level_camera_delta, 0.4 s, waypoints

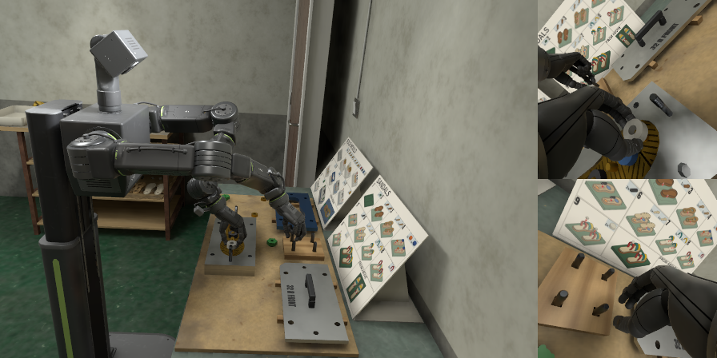R 114 623 1118, -2 100 0, 94 2 -34, 17, tips 12 25 104, 20 54 105, 5 54 105, -8 34 56, -18 33 50. L -76 632 1073, 0 100 0, -100 0 7, 20, tips 13 -22 104, 20 -56 105, 5 -54 105, -8 -36 47, -18 -35 43. Base. Camera 714, 2 36 93, 100 -6 0

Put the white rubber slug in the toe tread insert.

R500500500500500500501t500500500i500500500m500500500r500500500l500500500 L500525502500500499483t505463482i497522491m499518492r500500499l500501500 B500500500
